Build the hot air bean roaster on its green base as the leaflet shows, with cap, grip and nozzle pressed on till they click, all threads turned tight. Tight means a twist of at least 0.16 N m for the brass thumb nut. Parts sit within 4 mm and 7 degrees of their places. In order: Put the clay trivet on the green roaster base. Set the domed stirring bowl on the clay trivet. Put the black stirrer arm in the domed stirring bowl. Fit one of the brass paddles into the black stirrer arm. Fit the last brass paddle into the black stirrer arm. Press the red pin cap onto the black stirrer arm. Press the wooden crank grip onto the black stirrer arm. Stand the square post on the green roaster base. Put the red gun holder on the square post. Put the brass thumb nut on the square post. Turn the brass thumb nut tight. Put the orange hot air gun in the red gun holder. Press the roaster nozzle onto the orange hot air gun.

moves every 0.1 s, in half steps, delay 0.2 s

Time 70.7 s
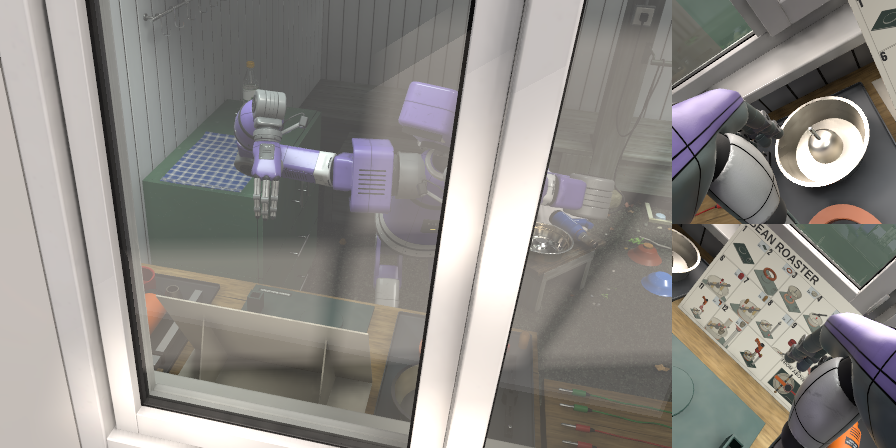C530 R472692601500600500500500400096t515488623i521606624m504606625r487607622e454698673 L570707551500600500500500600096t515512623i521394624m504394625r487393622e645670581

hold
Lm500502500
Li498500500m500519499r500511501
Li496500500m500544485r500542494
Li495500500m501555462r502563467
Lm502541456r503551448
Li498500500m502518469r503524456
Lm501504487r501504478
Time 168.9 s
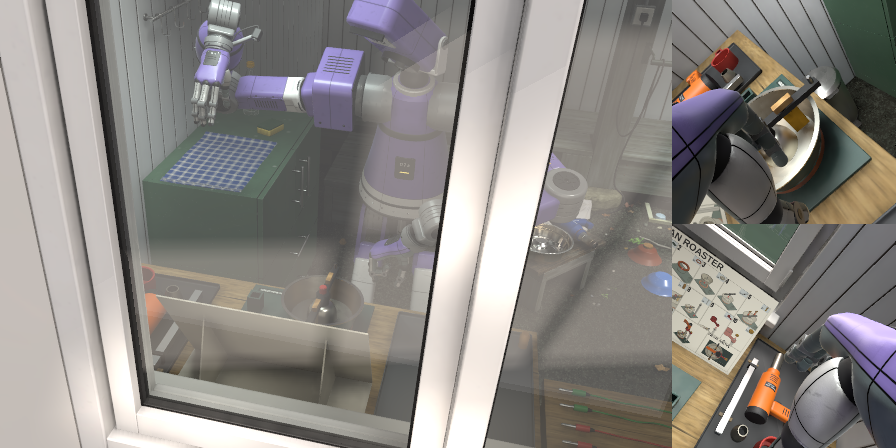C530 R438649628500600500478500402096t515488623i521606624m504606625r487607622e432661693 L542729579501600498592499461023t515480624i515427625m507457574r490460566e632672584

L610508488503506499500
L610510488503504499500
L611512486501504498500
L610514488501504498500e552482548
L610518488501504498500e546480546
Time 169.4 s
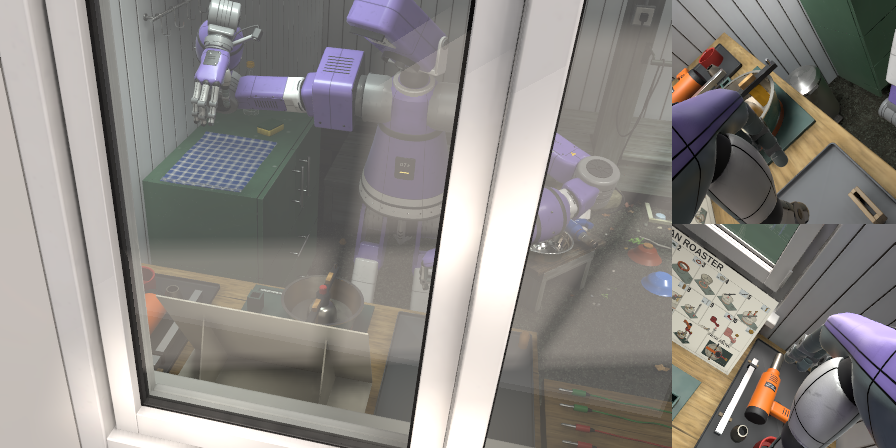C530 R438649628500600500478500402096t515488623i521606624m504606625r487607622e432661693 L575732575500600499590499457023t515480624i515427625m507457574r490460566e656669600

L606520487500504500500
L609522487502506501500
L604526486
L604534486501504498500
L597542489501504498500
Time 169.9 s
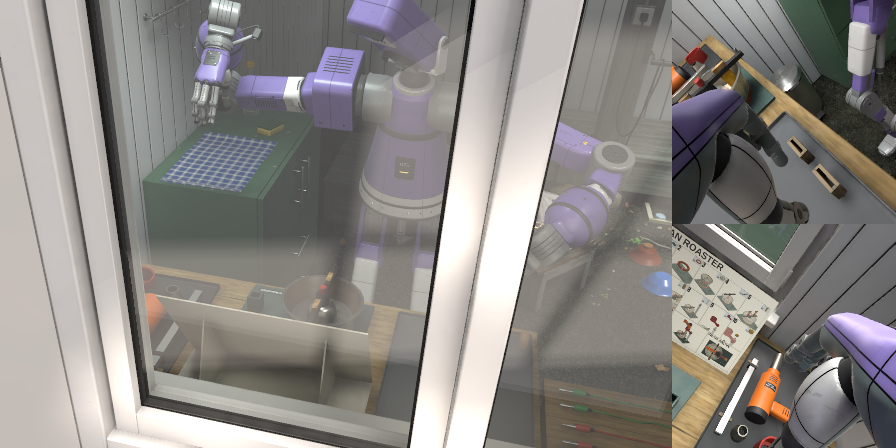C530 R438649628500600500478500402096t515488623i521606624m504606625r487607622e432661693 L601737572499600500588500453023t515480624i515427625m507457574r490460566e665666609

L588544490500504500500
L562536492500504500500
L539528494
L518516498
hold
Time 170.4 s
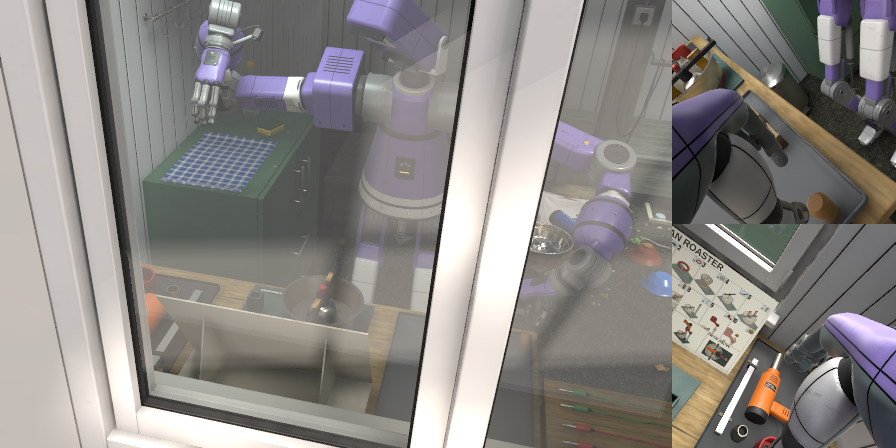C530 R438649628500600500478500402096t515488623i521606624m504606625r487607622e432661693 L623747569499600500587501450023t515480624i515427625m507457574r490460566e668667614

hold
hold
L500506500
L500514500
L500526500499500497500
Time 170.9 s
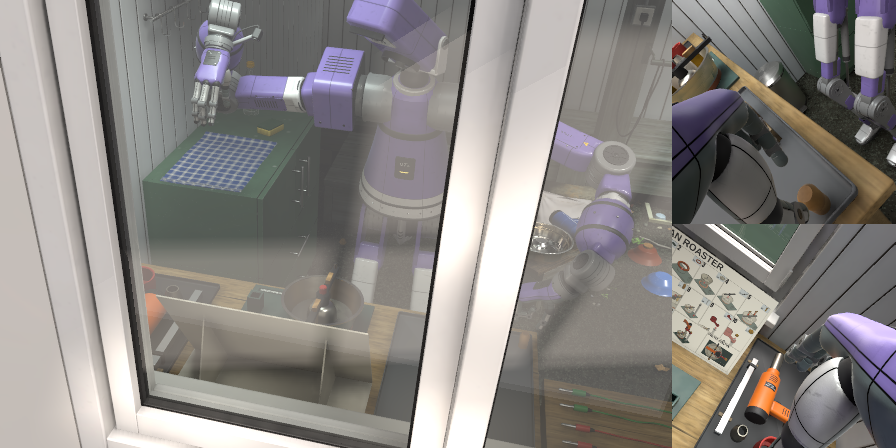C530 R438649628500600500478500402096t515488623i521606624m504606625r487607622e432661693 L624748569500600500587500450023t515480624i515427625m507457574r490460566e667667614

L500534500e492506490
L500534500
L500528500
L500520500
L500514500
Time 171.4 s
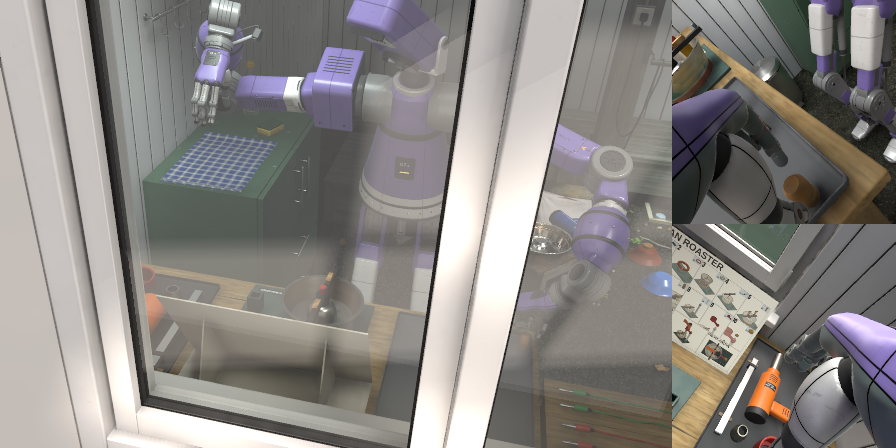C530 R438649627500600500478500402096t515488623i521606624m504606625r487607622e432661693 L625756569501600500587499450023t515480624i515427625m507457574r490460566e665670612

hold
hold
Lt500496500i500502500
Lt500494500i500504500
Li500504500
Lt500495500i500505500
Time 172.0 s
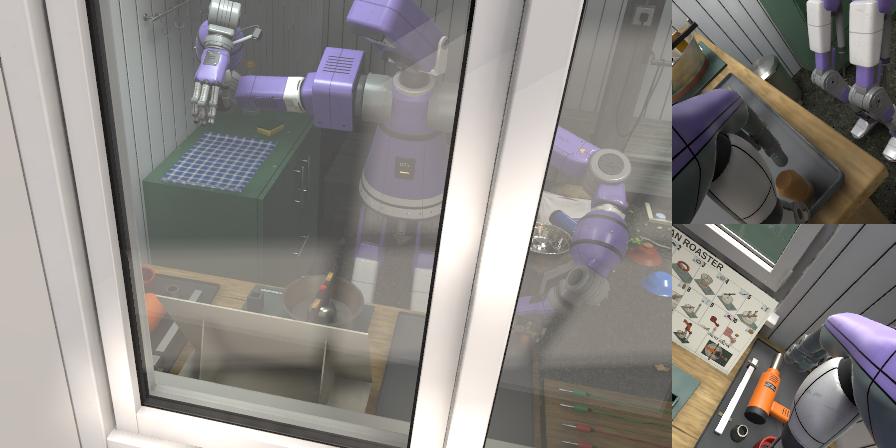C530 R438649628500600500478500402096t515488623i521606624m504606625r487607622e432661693 L625758569501600500587499450021t515478624i515428625m507457574r490460566e665671611

Lt500496500i500505500
Lt500496500i500505500
Lt500496500i500505500
Lt499496500i500505500
Lt500497499i501503499
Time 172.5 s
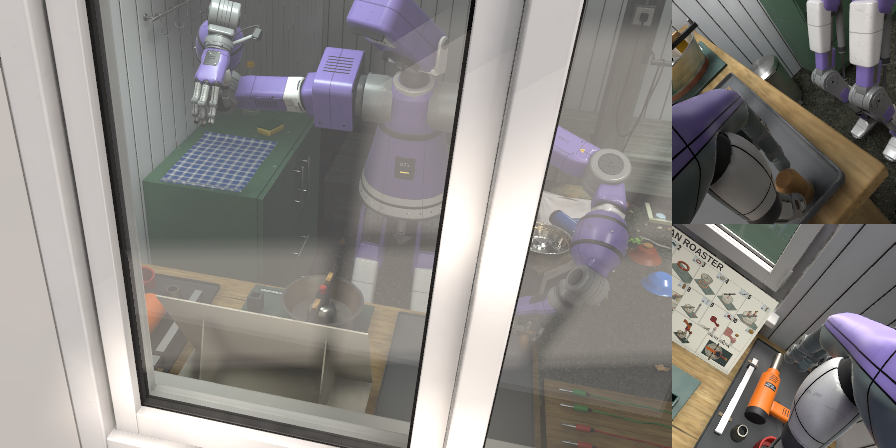C530 R438649628500600500478500402096t515488623i521606624m504606625r487607622e432661693 L625758569501600500587499450011t515471625i515434625m507457574r490460566e665671611

Lt500493498i501507498m500500498r500500498
Lt502489496i502511496m500500497r500500497
Li501510497m500500497
Lt501489497i501511497m500500497r500500497
L500496500m500500497r500500497
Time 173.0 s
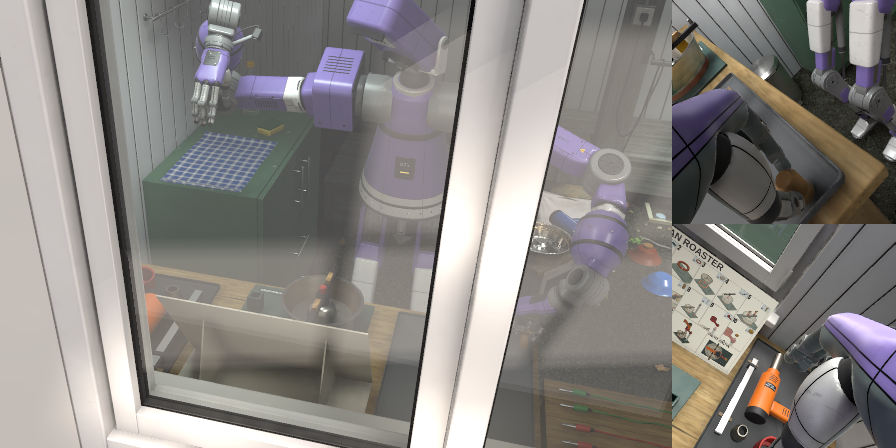C530 R438649628500600500478500402096t515488623i521606624m504606625r487607622e432661693 L625758569501600500587499450009t515470624i515436625m507457572r490460563e665671611

L500492500m500500497
L500480500m500500497r500499497
L500470500
L500462500i502511497m500500497r500499497
L500460500
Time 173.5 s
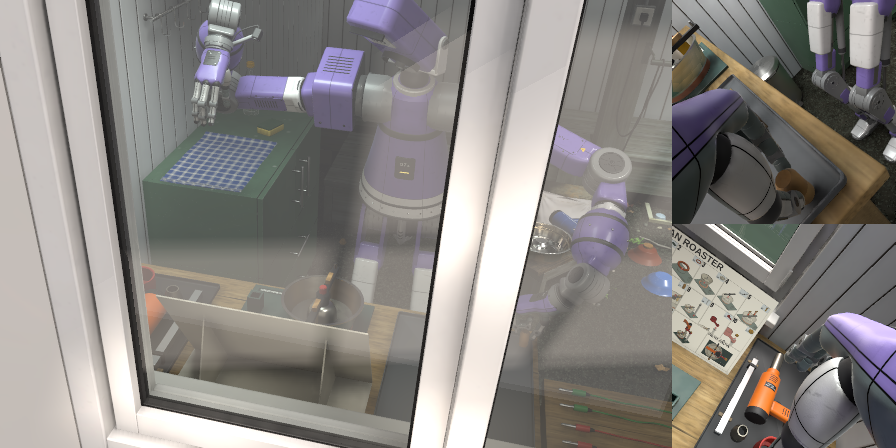C530 R438649627500600500478500402096t515488623i521606624m504606625r487607622e432661693 L624755569501600500587499450008t515470624i515436625m507457567r490459559e666669612

L500468500m500500497r500499498
L500478500
L500490500
L500496500m500499499r500499499
hold
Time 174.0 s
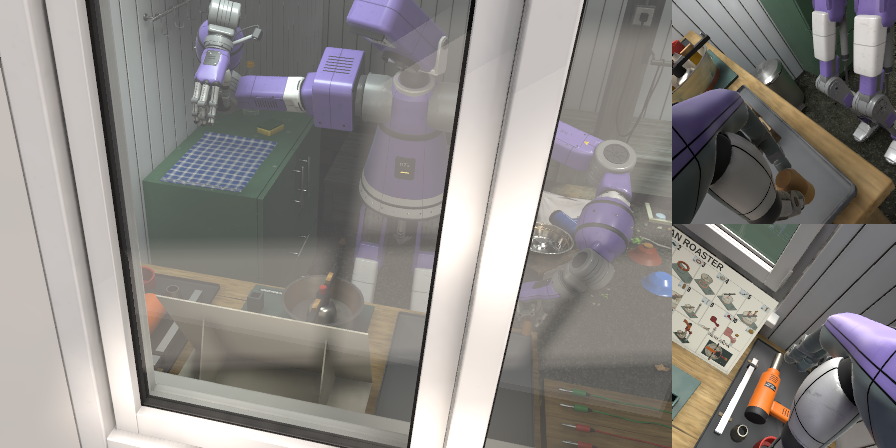C530 R438649628500600500478500402096t515488623i521606624m504606625r487607622e432661693 L624747569501600500587499450008t515470624i516436625m507457564r490458556e668666614

hold
L487496506
L469492511
L444486521
L421480527502502501500
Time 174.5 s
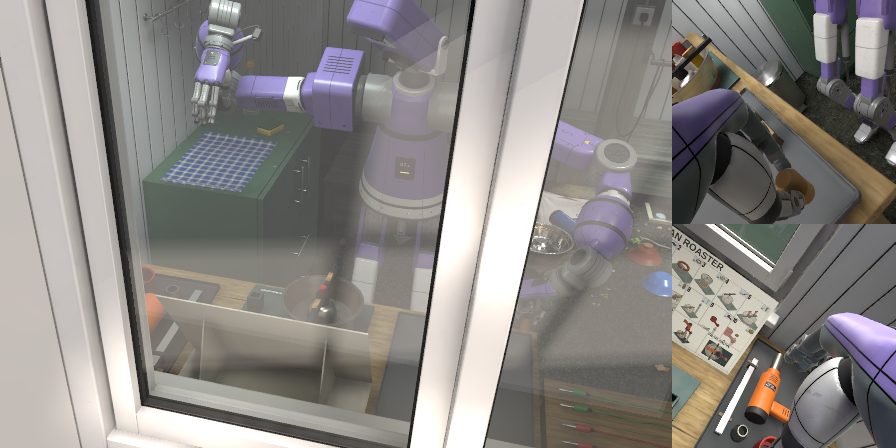C530 R438649627500600500478500402096t515488623i521606624m504606625r487607622e432661693 L623746570501600500587499450009t515470624i516436625m507456563r490457555e668666614

L407478533
L402480534e489500481
L401482536e485502476
L401482536501502503500e478508471
L398482536
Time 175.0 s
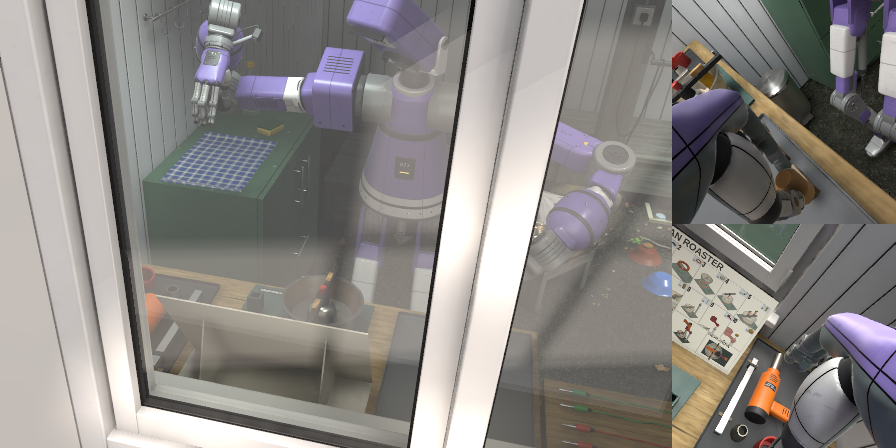C530 R438649627500600500478500402096t515488623i521606624m504606625r487607622e432661693 L597741579501600500586499449009t515470624i516436625m507456563r490457555e666667610

L398482536
L400484537
L400482537501500503500
L401484536501502503500e446514451
L398484536e437512447
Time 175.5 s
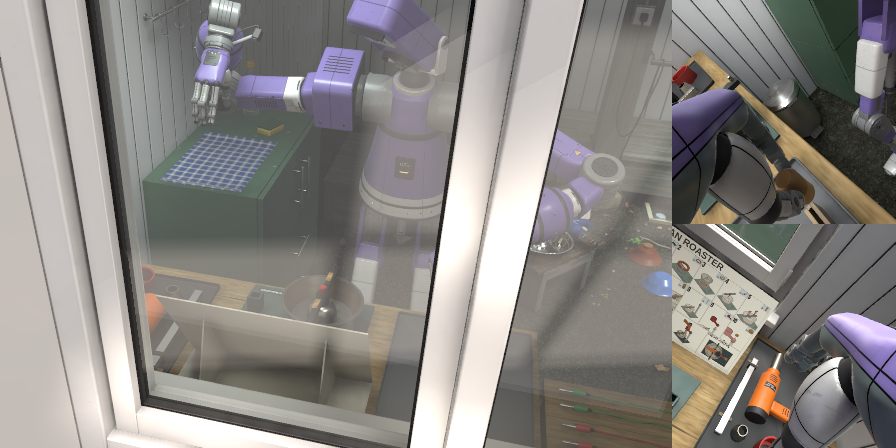C530 R438649627500600500478500402096t515488623i521606624m504606625r487607622e432661693 L570736589500600501586500449009t515470624i516436625m507456563r490457555e656671600

L398486536
L398486536
L400486537501502503500
L401486536
L401488536e407508466
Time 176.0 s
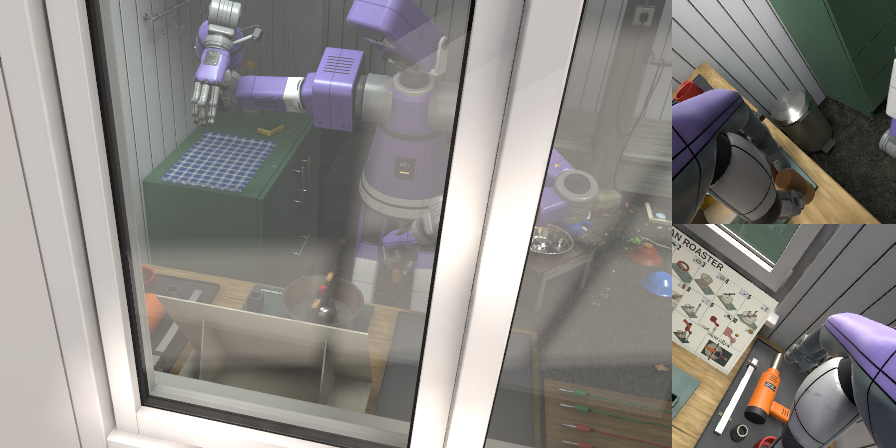C530 R438649628500600500478500402096t515488623i521606624m504606625r487607622e432661693 L543732599499600501585501447009t515470624i516436625m507456563r490457555e635676587

L401488536e404504471
L401490536e402506479
L413494532501502503500e412510488
L432496525
L460498514
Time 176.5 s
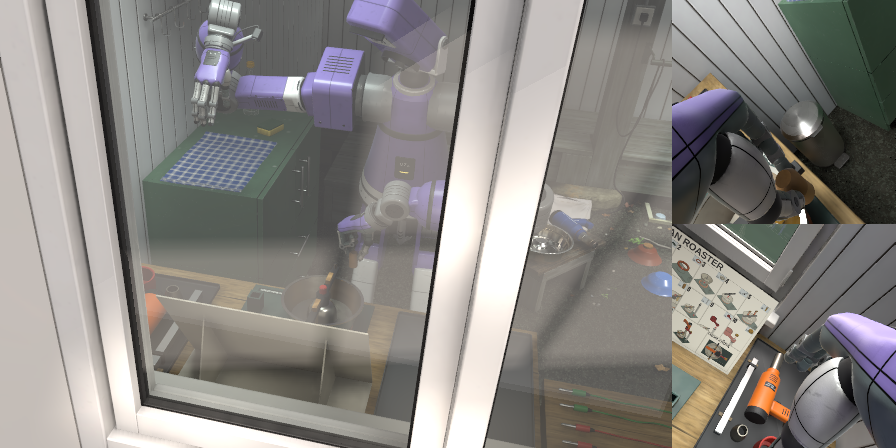C530 R438649628500600500478500402096t515488623i521606624m504606625r487607622e432661693 L519730607499600501585502447009t515470624i516436625m507456563r490457555e614677581

L481498507
hold
L500500500
hold
hold
L500502500
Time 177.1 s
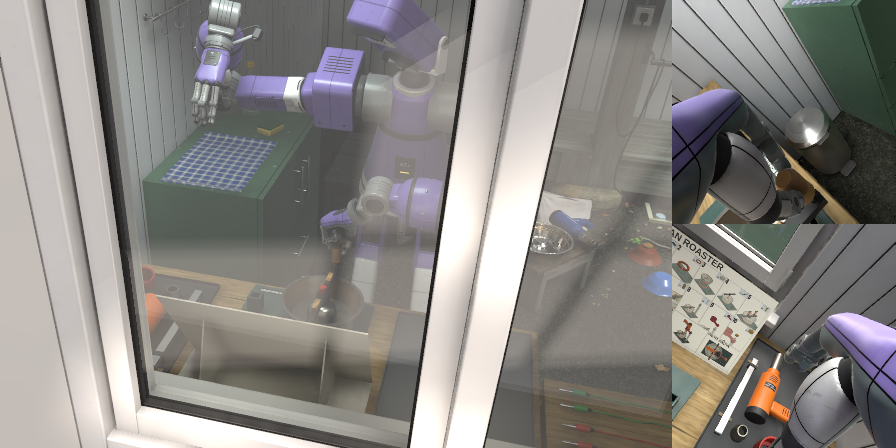C530 R438649628500600500478500402096t515488623i521606624m504606625r487607622e432661693 L511729610498600501584503446009t515470624i516436625m507456563r490457555e603679580

L500506500
L500510500499500502500
L500510500
L501512498
L501512498
L500508500
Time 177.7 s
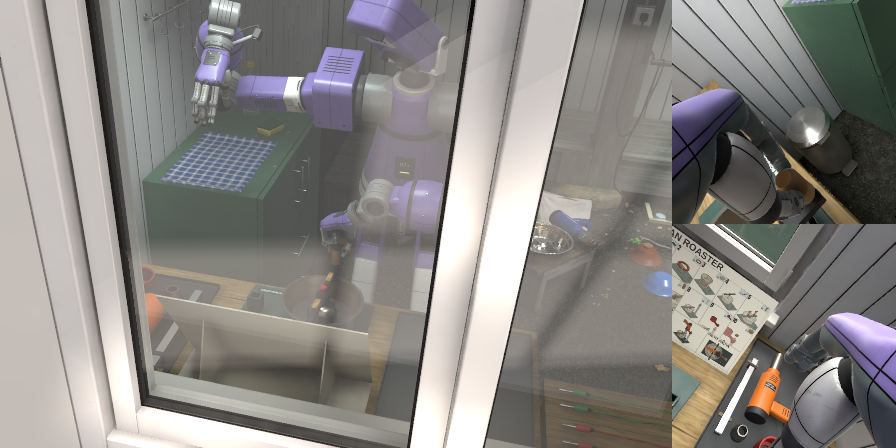C530 R438649628500600500478500402096t515488623i521606624m504606625r487607622e432661693 L511731610497600501584503446009t515470624i516436625m507456563r490457555e604680580

L500504500
hold
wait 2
L500502500t502481494i503519493m500500501r500500501
Lt504470488i505529487
L500504500t504468487i506531486
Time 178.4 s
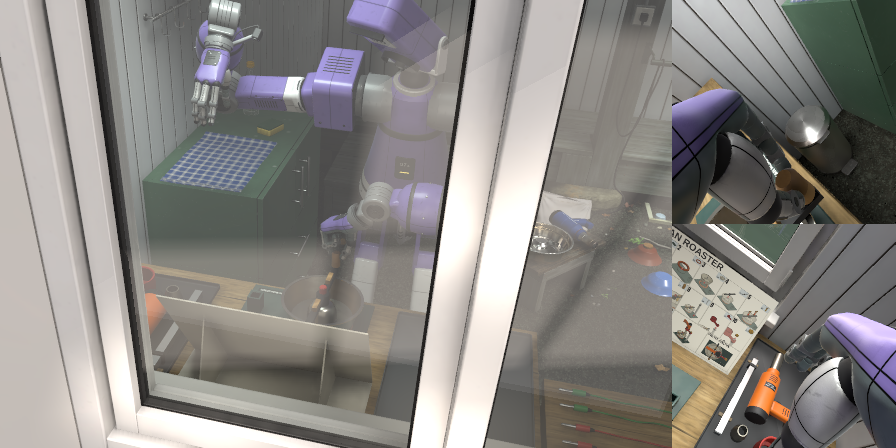C530 R438649628500600500478500402096t515488623i521606624m504606625r487607622e432661693 L511733610497600501584503446009t515470624i516436625m507456563r490457555e604681581

L500504500m500499500
L499506502i506531486
L499506502498500499500t503469486
L500508500m500500499r500500499
L500510500497500501500
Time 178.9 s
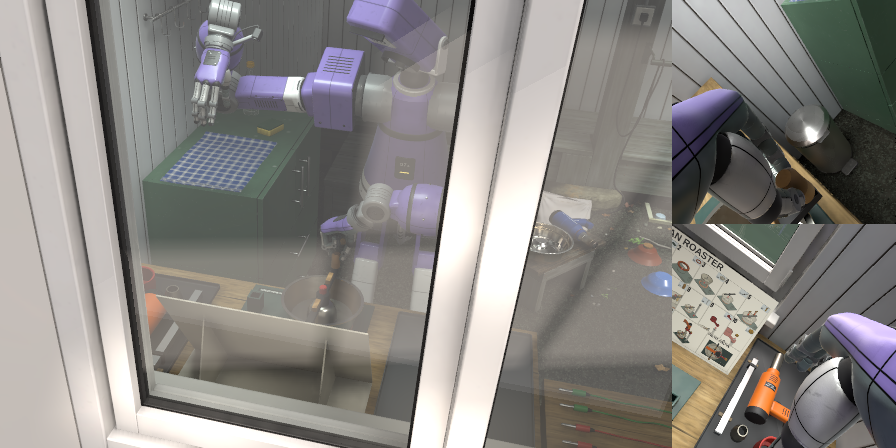C530 R438649628500600500478500402096t515488623i521606624m504606625r487607622e432661693 L511734610497600501584503446008t516468624i515437625m507455563r490457556e604681581

L501512503496500502500
L501512503494500501500
L502512501494500501500
L502514501
L502516501497500501500
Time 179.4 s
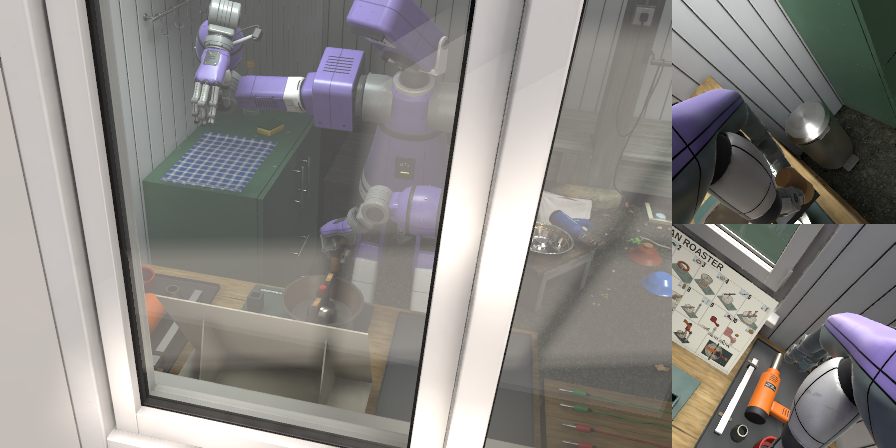C530 R438649628500600500478500402096t515488623i521606624m504606625r487607622e432661693 L511736611496600497584502446007t516468624i515436625m507455562r490457555e604682581

L502516501
hold
hold
L500512496
L500508496
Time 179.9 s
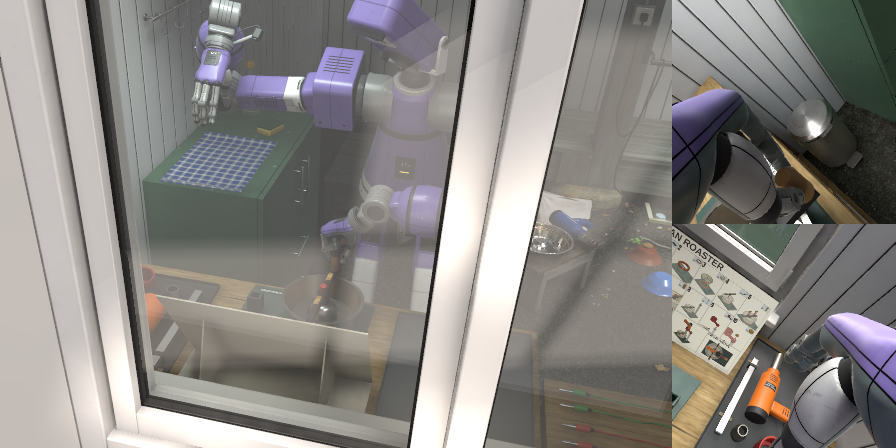C530 R438649628500600500478500402096t515488623i521606624m504606625r487607622e432661693 L511737611495600496584502446007t516468624i515436625m507455562r490457555e604683582

L500500496502500497500
L500494496505500496500
L500488496506500499500
L500484496506500499500t502470487i506532485
L501486498
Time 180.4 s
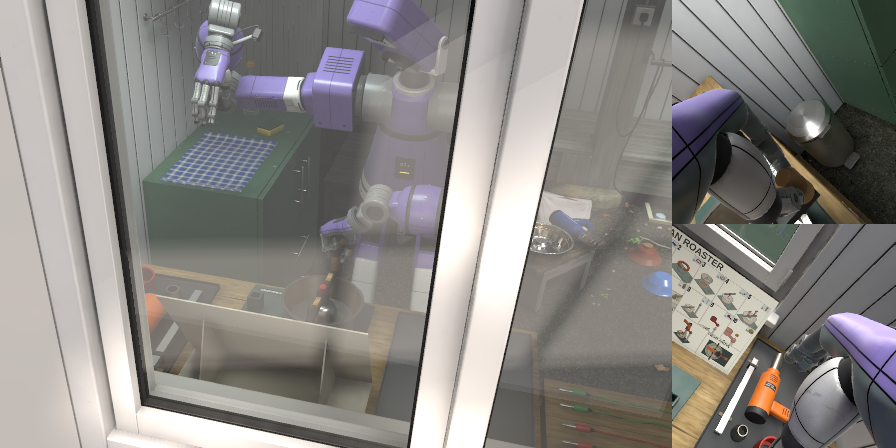C530 R438649627500600500478500402096t515488623i521606624m504606625r487607622e432661693 L511736610497600498584502446007t516468624i515436625m507455562r490457555e604682581

L498492499503500499500
L498496499
L500498500
hold
hold
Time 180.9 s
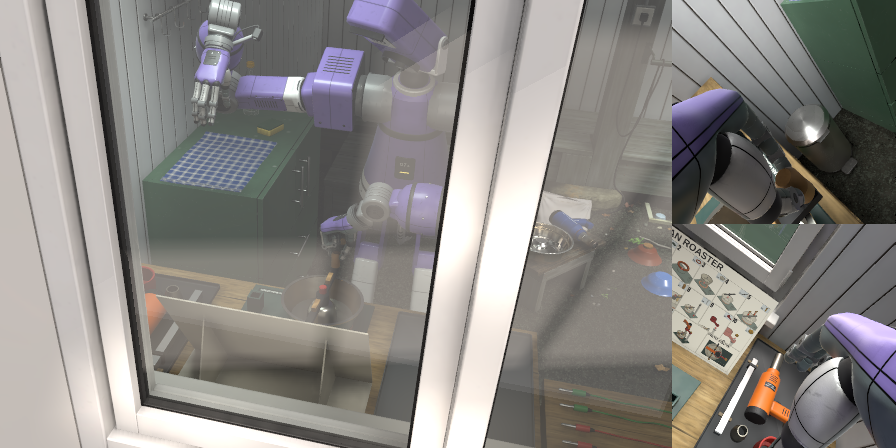C530 R438649627500600500478500402096t515488623i521606624m504606625r487607622e432661693 L511733610497600501584503446007t516468624i516436625m507455562r490457555e604681581

L500498500
L500494500
L500490500
L500486500
L500484500
L500484500
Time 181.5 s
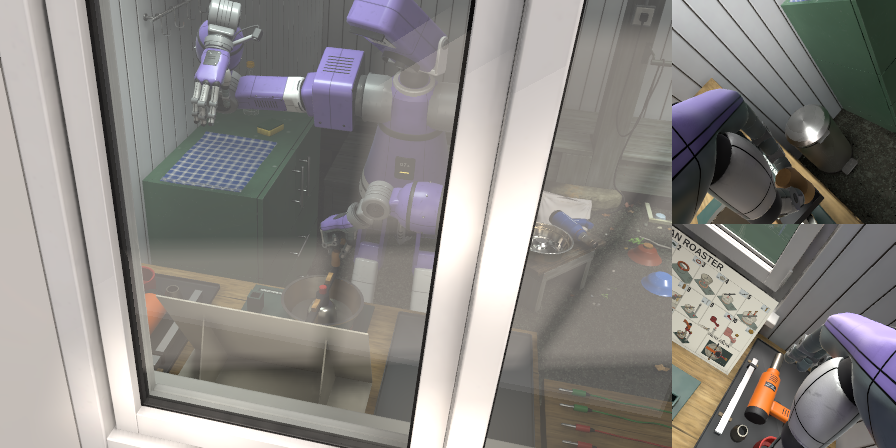C530 R438649628500600500478500402096t515488623i521606624m504606625r487607622e432661693 L511732610497600500584503446007t516468624i516436625m507455562r490457555e604680581

L500486500
L500492500
hold
hold
L500502500
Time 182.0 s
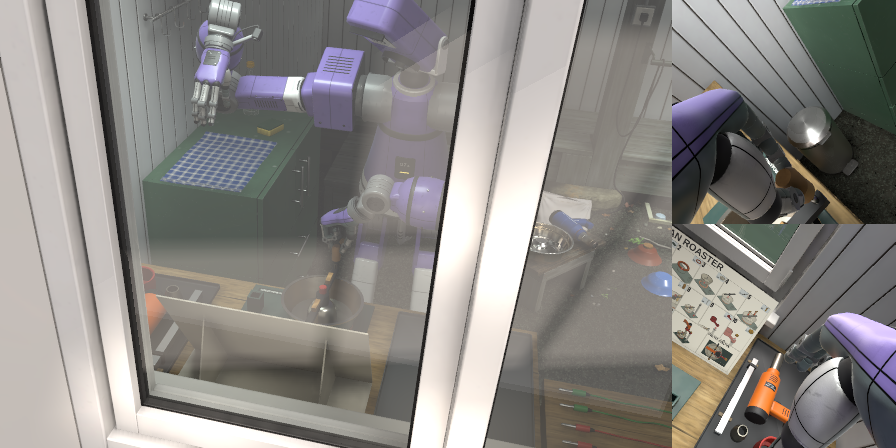C530 R438649628500600500478500402096t515488623i521606624m504606625r487607622e432661693 L511728610497600500584503446007t516468624i516436625m507455562r490457555e604679580

L500506500
L501510498e500498500
L499512497
L499512497
L500514500
L500512500
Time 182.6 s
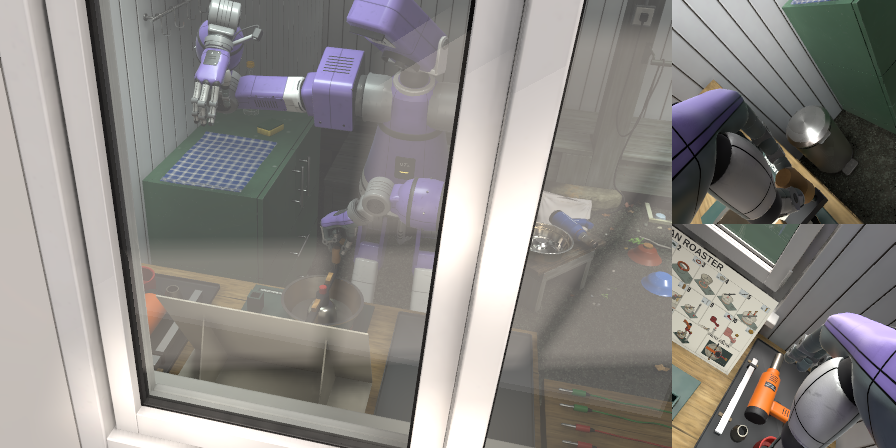C530 R438649628500600500478500402096t515488623i521606624m504606625r487607622e432661693 L511730610497600500584503446007t516468624i516436625m507455562r490457555e604679580

L500510500
L499506502
L500504500
L500502500
hold
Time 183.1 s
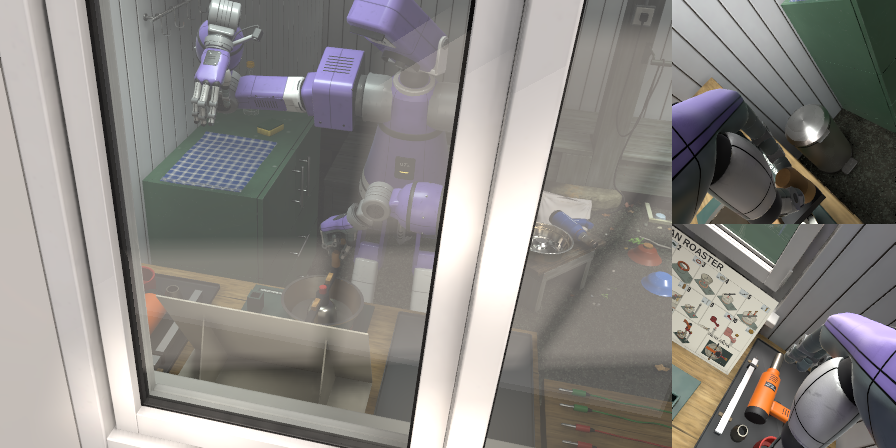C530 R438649628500600500478500402096t515488623i521606624m504606625r487607622e432661693 L511733610497600501584503446007t516468624i516436625m507455562r490457555e604680581

hold
hold
L500502500
L500504500
L500506500
